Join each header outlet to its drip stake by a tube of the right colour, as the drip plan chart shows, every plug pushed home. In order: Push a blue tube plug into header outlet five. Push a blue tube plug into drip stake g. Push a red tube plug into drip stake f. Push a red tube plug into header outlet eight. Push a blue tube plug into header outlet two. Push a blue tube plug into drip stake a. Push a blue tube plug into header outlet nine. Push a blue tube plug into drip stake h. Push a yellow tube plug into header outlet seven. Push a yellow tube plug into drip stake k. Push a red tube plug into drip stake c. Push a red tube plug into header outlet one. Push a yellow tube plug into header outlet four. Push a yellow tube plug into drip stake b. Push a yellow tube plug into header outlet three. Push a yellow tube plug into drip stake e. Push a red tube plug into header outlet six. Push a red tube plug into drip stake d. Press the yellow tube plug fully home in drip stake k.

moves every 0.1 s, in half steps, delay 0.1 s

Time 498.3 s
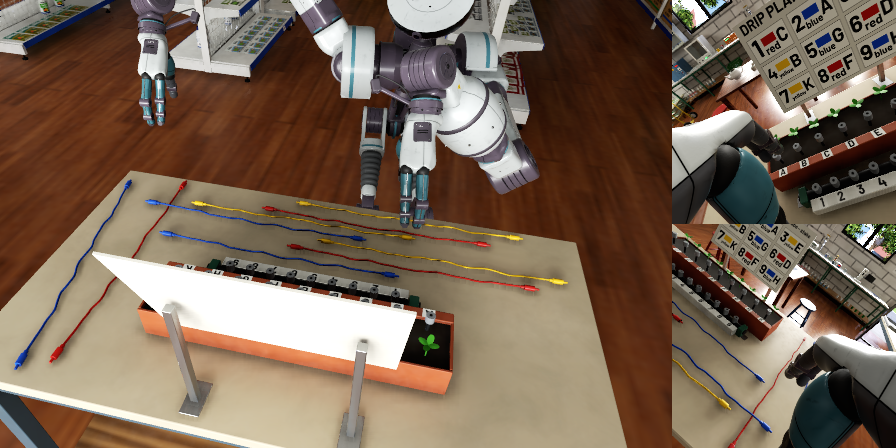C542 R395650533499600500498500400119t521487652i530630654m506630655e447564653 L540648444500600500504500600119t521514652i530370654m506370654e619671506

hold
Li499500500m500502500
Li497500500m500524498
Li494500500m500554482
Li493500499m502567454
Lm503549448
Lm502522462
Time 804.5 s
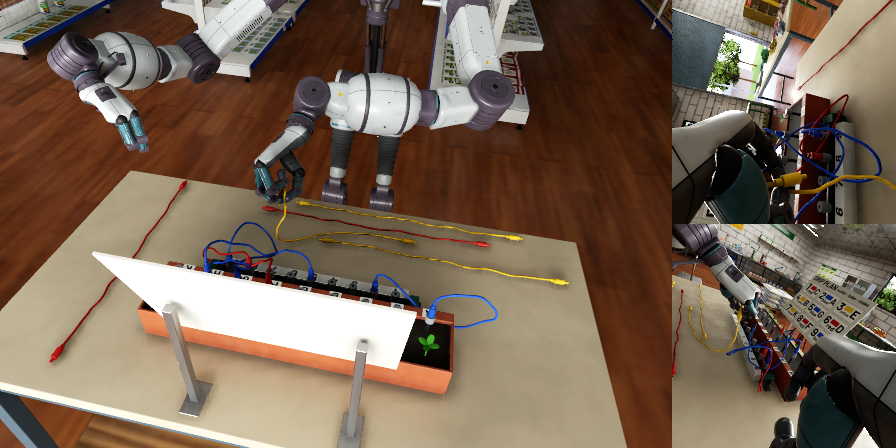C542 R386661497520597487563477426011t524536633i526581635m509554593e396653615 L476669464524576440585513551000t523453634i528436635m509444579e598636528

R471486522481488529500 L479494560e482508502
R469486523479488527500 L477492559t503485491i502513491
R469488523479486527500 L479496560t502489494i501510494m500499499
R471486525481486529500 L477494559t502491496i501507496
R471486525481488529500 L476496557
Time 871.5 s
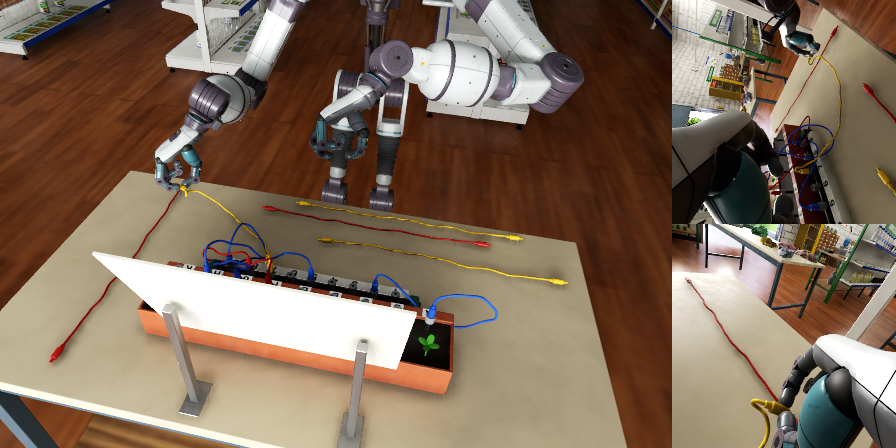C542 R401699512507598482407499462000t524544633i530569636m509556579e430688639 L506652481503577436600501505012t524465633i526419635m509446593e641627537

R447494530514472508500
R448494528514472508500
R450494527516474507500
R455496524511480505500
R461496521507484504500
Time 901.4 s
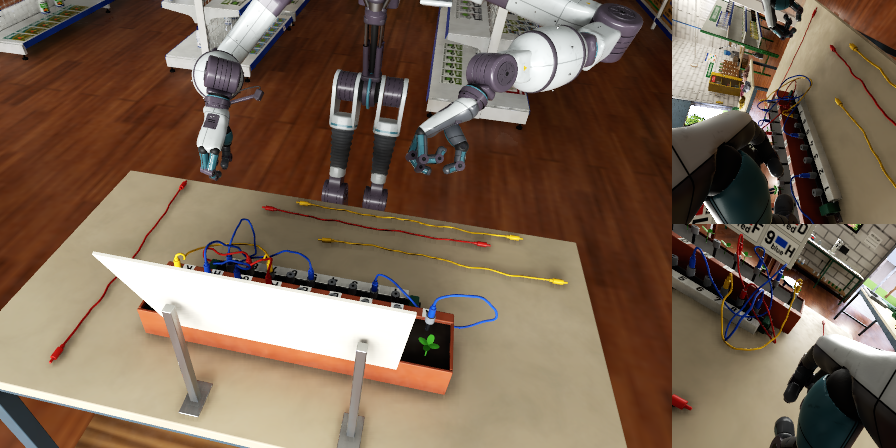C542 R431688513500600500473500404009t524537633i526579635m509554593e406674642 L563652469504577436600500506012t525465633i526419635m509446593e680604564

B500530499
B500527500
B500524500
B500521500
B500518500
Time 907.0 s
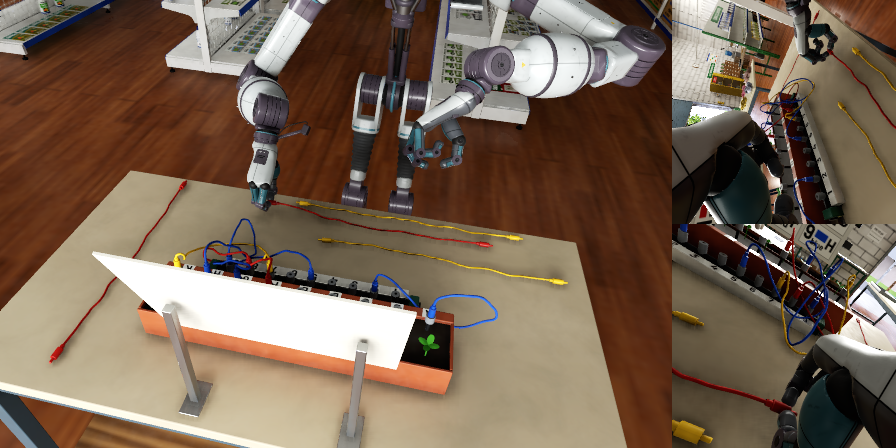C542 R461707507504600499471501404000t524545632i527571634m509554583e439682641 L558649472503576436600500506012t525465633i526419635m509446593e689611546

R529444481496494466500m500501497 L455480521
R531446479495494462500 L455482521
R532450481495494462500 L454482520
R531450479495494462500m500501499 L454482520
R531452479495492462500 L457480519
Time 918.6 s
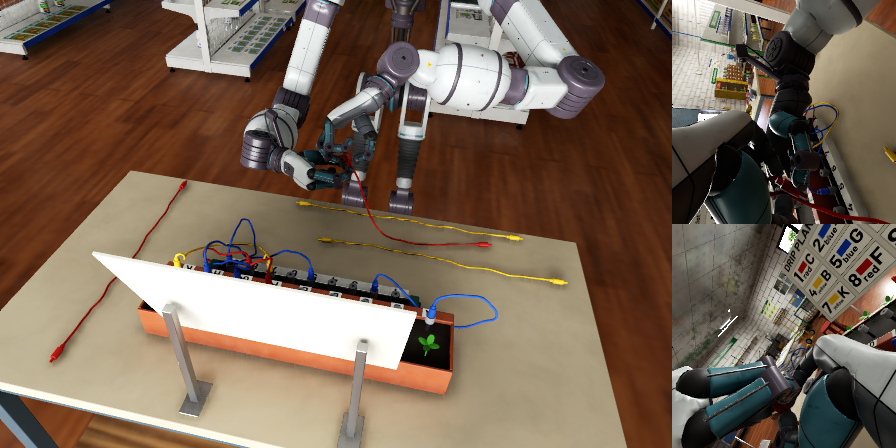C542 R515656477600500506506500400000t522545633i528570636m509556578e470689609 L511650476504571430600500505012t524465633i526418635m508445596e647623524

Rt503513494i501487493 L503472508510498501500
Rt503508496i501491495 L503476508510498501500m500500498
Rt502507497i501493496 L503482506m499500498
L500490503503500500500
Rt502507497
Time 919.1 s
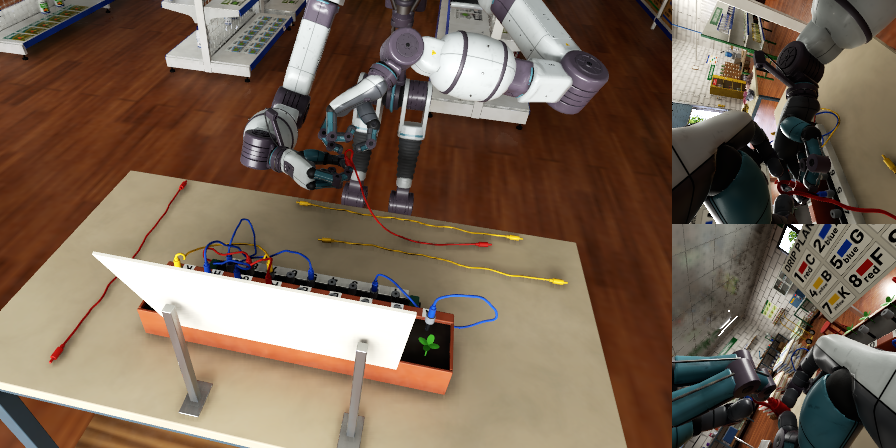C542 R515656477600500506506500400000t523545633i527570636m509556578e469689609 L512644478504576435600500506012t524465633i526418635m509445594e647620523

hold
hold
hold
hold
hold
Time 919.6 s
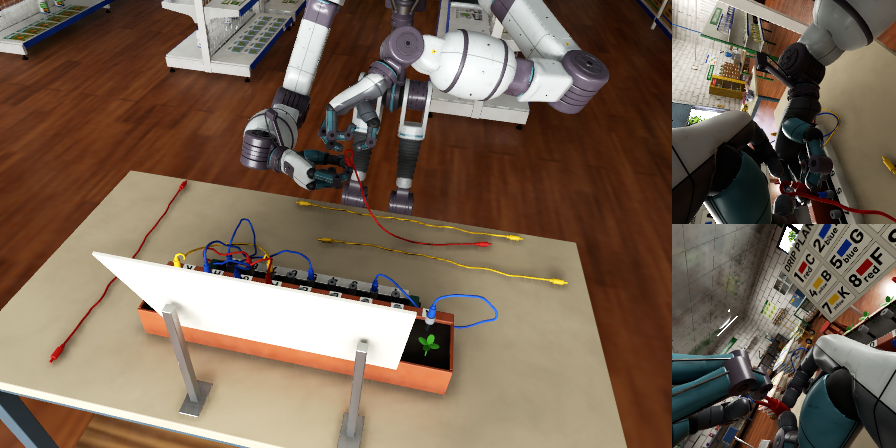C542 R515656477600500506506500400000t523545633i527570636m509556578e469689609 L512644478504577436600500506012t524465633i526418635m508445593e647619523

hold
hold
hold
hold
hold
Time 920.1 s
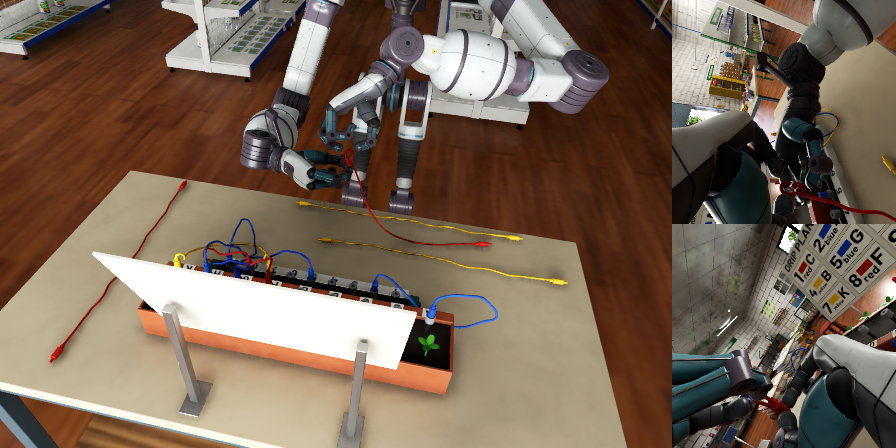C542 R515656477600500506506500400000t523545633i527570636m509556578e469689609 L512644478504577436600500506012t524465633i526418635m508445593e647619523

hold
hold
L503502500494500497500t500503500i500498500
L506506500486502495500t500506500i499494500
L506514500480502492500t500506500
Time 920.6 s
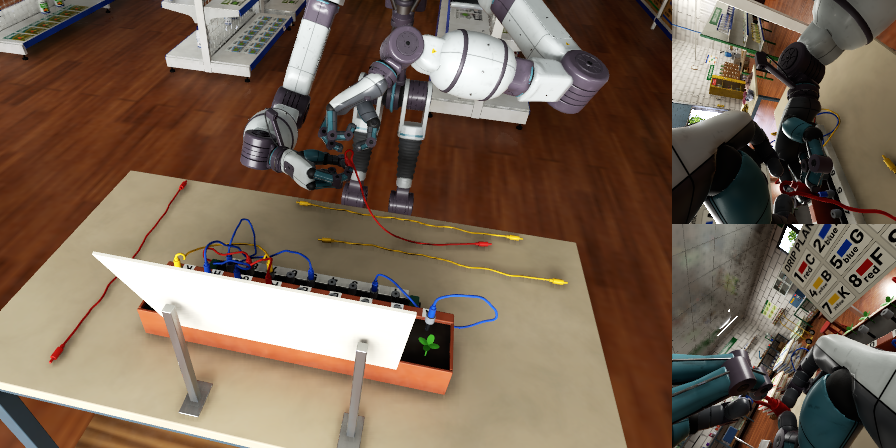C542 R515656477600500506506500400000t523545633i527570636m509556578e469689609 L512644478504575435600499506013t524465633i526418635m508445593e647619523

L506520497477502489500
L501526493477504489500
L497532492480504492500
L497528492484502493500
L500520494489500495500
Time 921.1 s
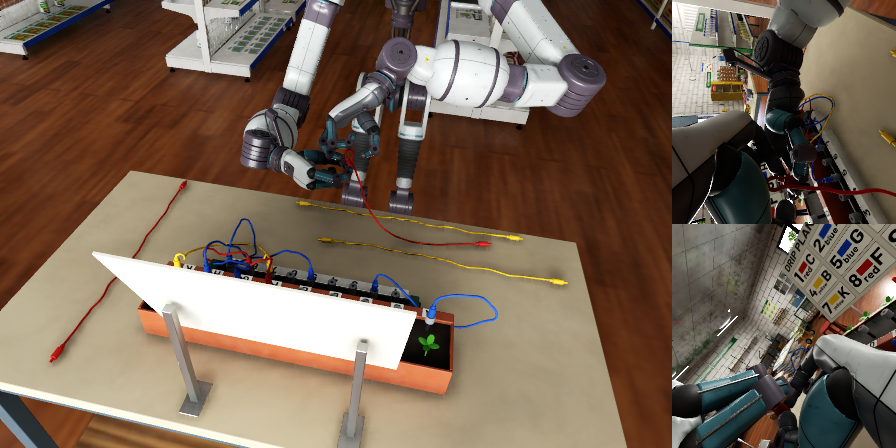C542 R515656477600500506506500400000t523545633i527570636m509556578e469689609 L513649476508561421600492504021t524471633i525413635m508445593e647623524

Rt503508496i502491495 L500512497
Rt503510496i502490495
Rt503511495i502489494
Rt504512494i502487493 Lm501500501
Rt505514493i503485492 L501506499500500500500
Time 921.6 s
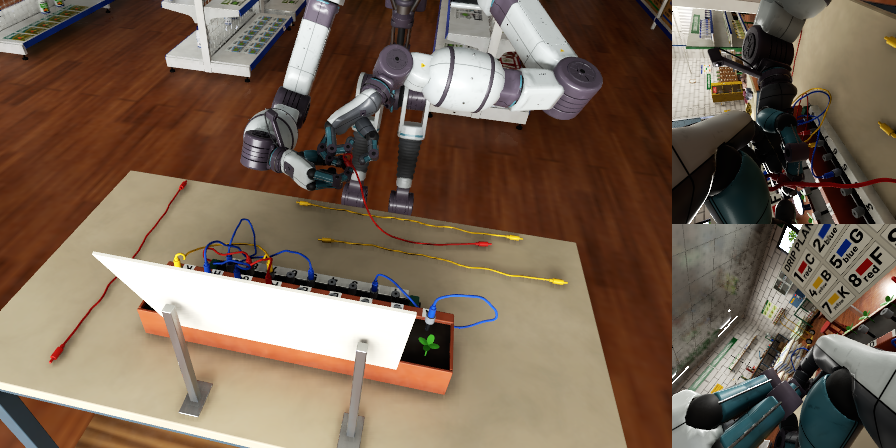C542 R515657477600500506506500400000t522545633i527571636m509556578e470689609 L513651475509557418599490504021t524471633i525413635m508446592e646624524

L501506499499502504500m501500502
L503504500499502513500m500500502
Rt504515493 L504504498498502520500
L504504498498502523500m499500502e535524525
L504506498499504521500
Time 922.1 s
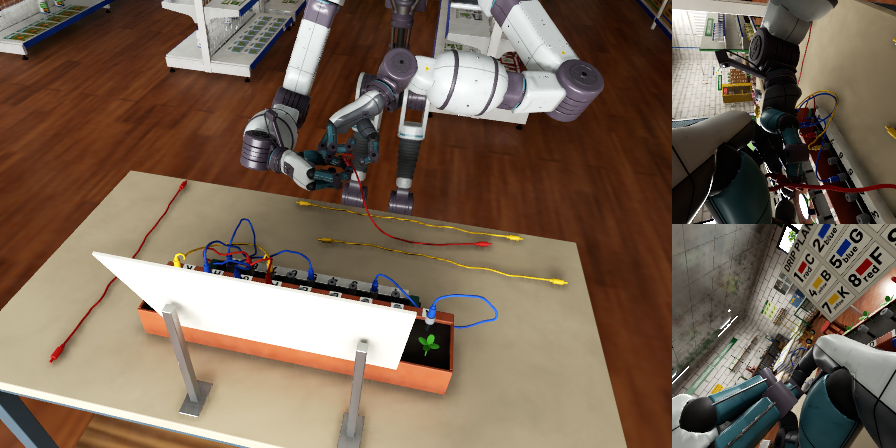C542 R515656477600500506506500400000t522546633i529570637m509556578e470689609 L512651475503556417600499503021t524471633i525412635m509446592e650627527

L503504500498504517500
L501506499499502510500
hold
Lm500499501
L501504499
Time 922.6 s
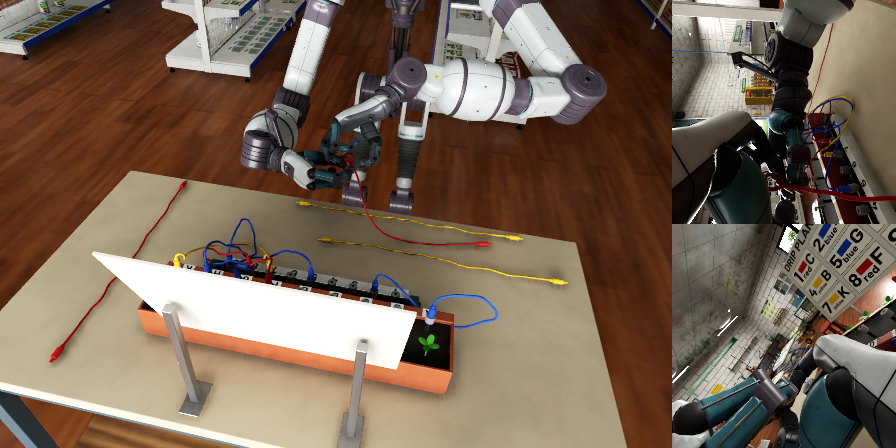C542 R515656477600500506506500400000t521546633i529570637m509556578e470689609 L512651475494555417599511501021t524471633i525412635m508446593e655631531

hold
Lm500500501
L504504498
L507504498
L510504498
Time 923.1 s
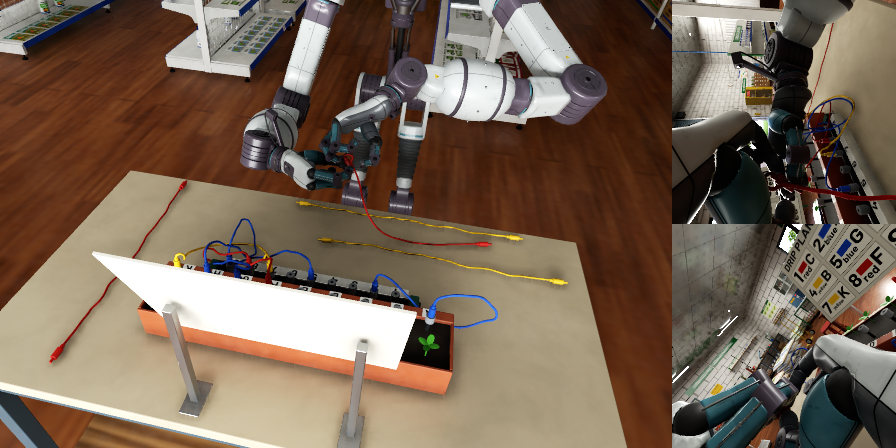C542 R515656477600500506506500400000t521546633i529570637m509556578e470689609 L513651475494555417599511501021t524471633i525412635m508445593e655631531

L510504498
L510504498
L510504498m500501500
hold
Lm500501499
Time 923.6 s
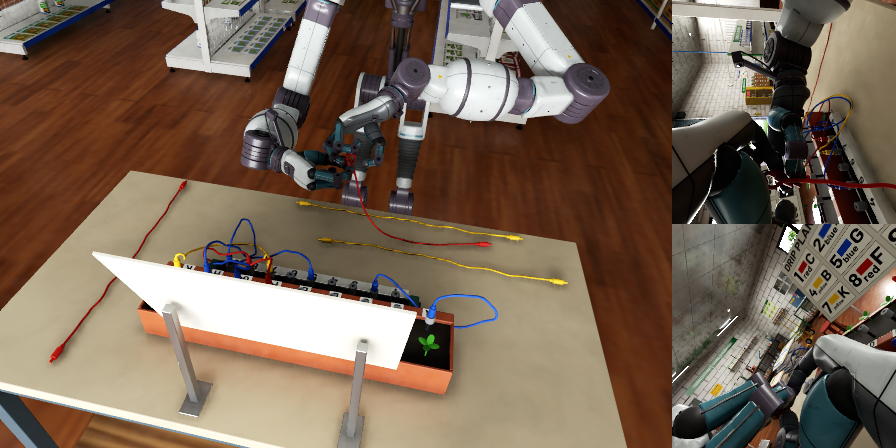C542 R515657477600500506506500400000t521546633i529570637m509556578e470689609 L515651475494555417599511501022t524471633i525412635m508445594e657631532

hold
Ri502484490
L504504498
hold
hold
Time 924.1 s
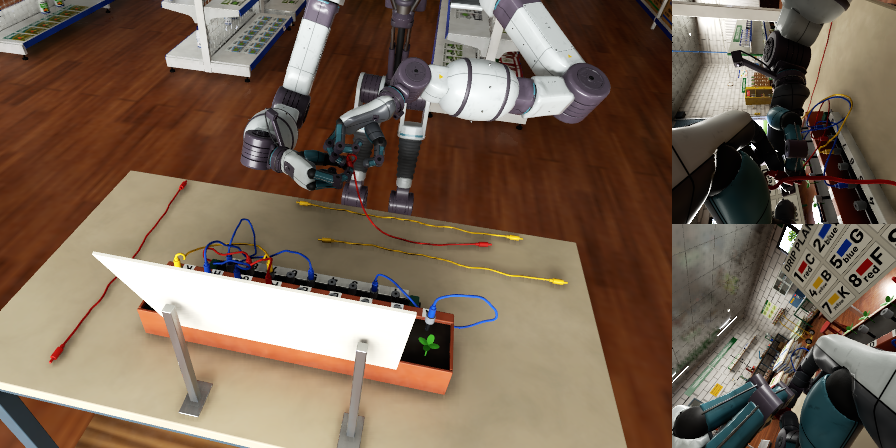C542 R515657477600500506506500400000t521546634i527570637m509556578e470689609 L515651475494555417599511501021t524471633i525412635m508446593e657631532

L496504499
L490502499
L487502499
L489502497
L493502499
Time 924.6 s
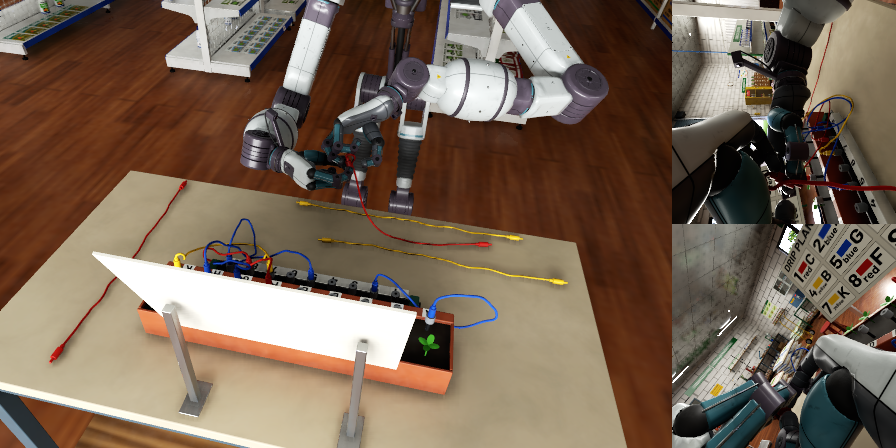C542 R515656477600500506506500400000t521546634i527570637m509556578e470689609 L513651475494555417599511501021t524471633i525412635m508446592e656631531

hold
hold
hold
L496502499t500496500i500504500
L493502499t500495500i501505500
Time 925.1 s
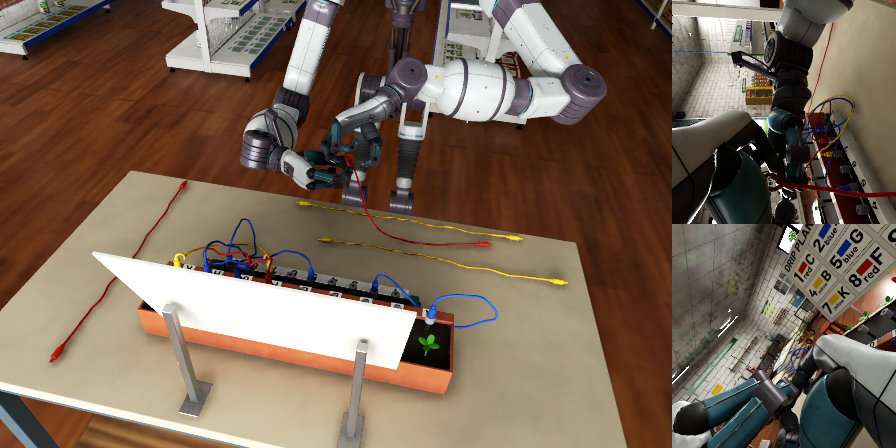C542 R515656477600500506506500400000t521546634i527570637m509556578e470689609 L513651475494555417599511501021t524471633i525412635m508446592e655631531

Li501505500m500499501
Li501505500
Li500505500
L500502500t500499500i500505500
Lt500498500i500505500
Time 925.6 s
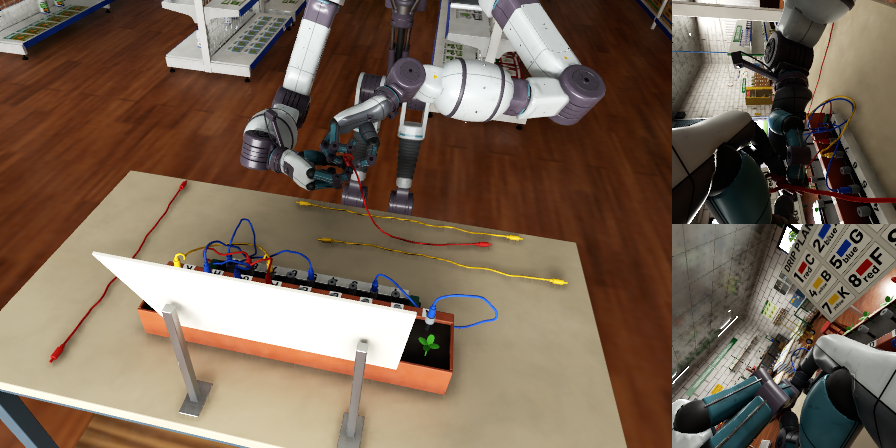C542 R515656477600500506506500400000t521546634i527570637m509556578e470689609 L512651475494555417599511501012t524466633i526420635m508446592e654632531

Lt500497500i501505500
Lt500496500i500500499
Lt500496500
Li500499500
Lt500496500
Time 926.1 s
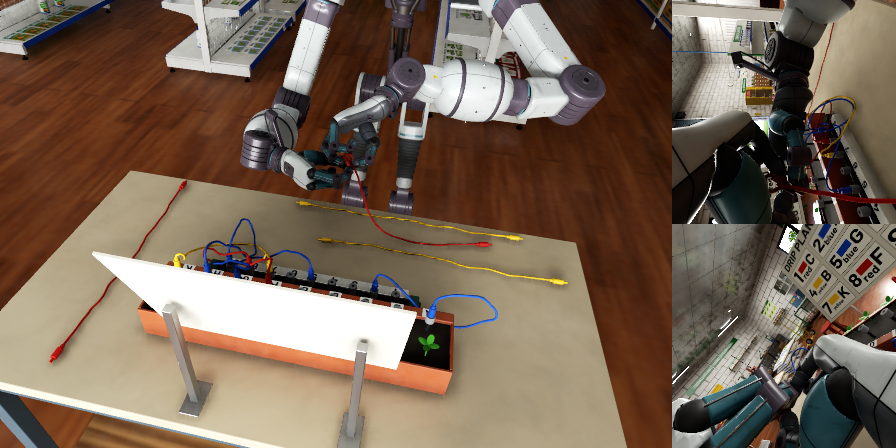C542 R515656477600500506506500400000t521546634i527570637m509556578e470689609 L512651475494555417599511501007t524462634i526422635m509446592e654632531

Lt500496500
Lt500496500
Lt500497500
Lt500501499i500501499
Lt501496497i501507497m500500499
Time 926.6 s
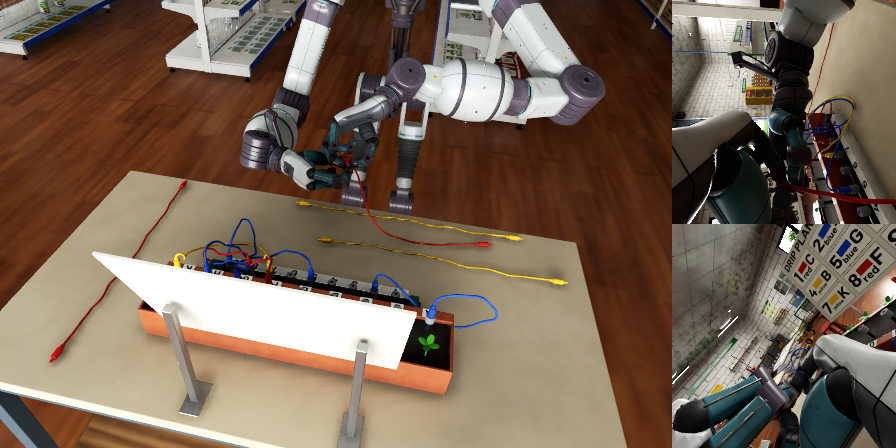C542 R515656477600500506506500400000t521546634i527570637m509556578e470689609 L512651475494555417599511501003t524457634i526422636m509446592e654632531

Lt501490494i502512494m500500496
Lt502486493i503515493
Lt502486493m500500496
Lm500500496
Lt503487494i502512495m500500496
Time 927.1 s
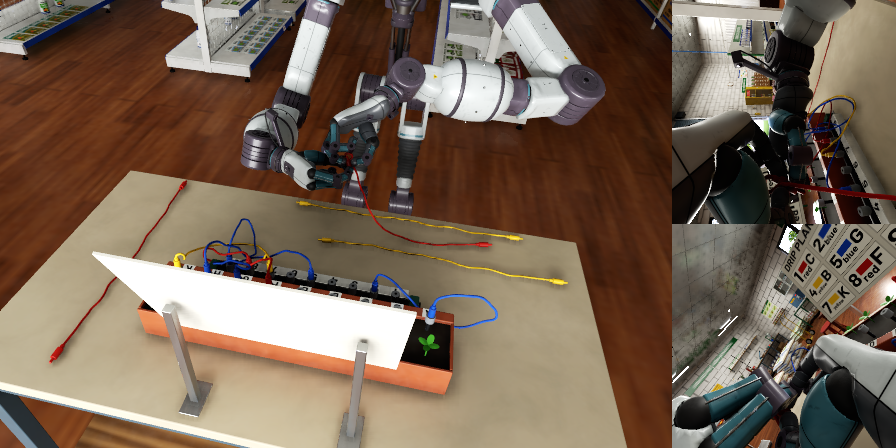C542 R515657477600500506506500400000t521546634i527570637m509556578e470689610 L512651475494555417599511501000t523456632i528427634m509446587e654632531

Lt503487494m500500496
Lm500500496
Lt503487494i501512495
Lt504487494m500500496
Lt504487494i502512494m500499497
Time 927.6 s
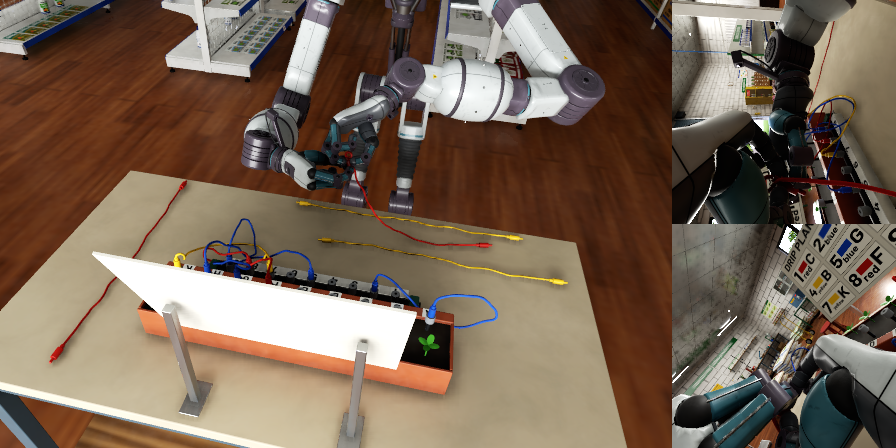C542 R515657477600500506506500400000t521545634i527570637m509556578e470689610 L511651475494555417599511501000t522454632i528428634m509445582e654632531

hold
hold
hold
hold
hold
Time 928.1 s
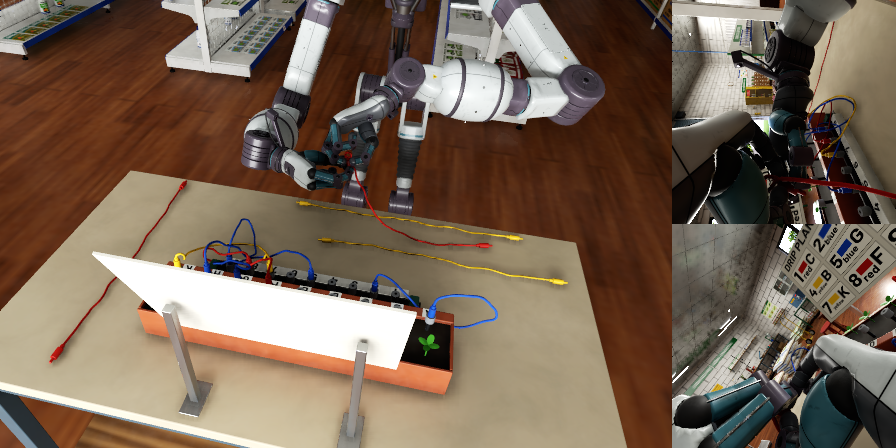C542 R515657477600500506506500400000t521545634i527570637m509556578e470689610 L511651475494555417599511501000t522453632i528428634m509444579e653632531

hold
hold
hold
hold
hold
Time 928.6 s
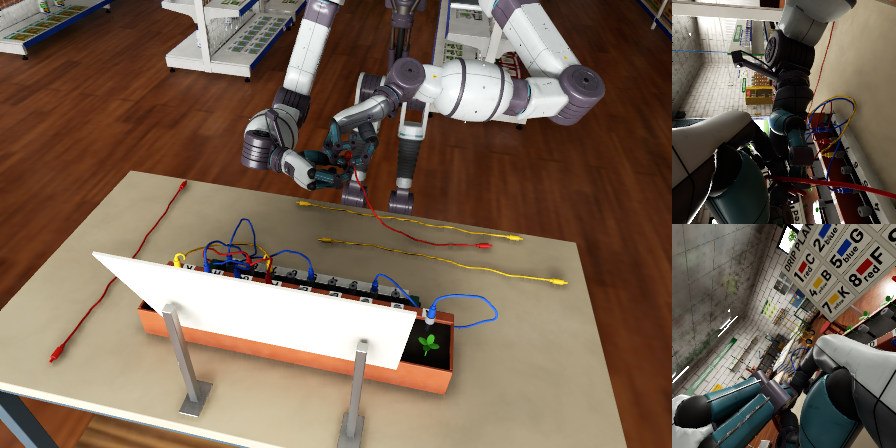C542 R515657477600500506506500400000t521545634i527570637m509556578e470689610 L511651475494555417599511501000t522453632i528428634m509444579e653632531

hold
hold
hold
hold
hold
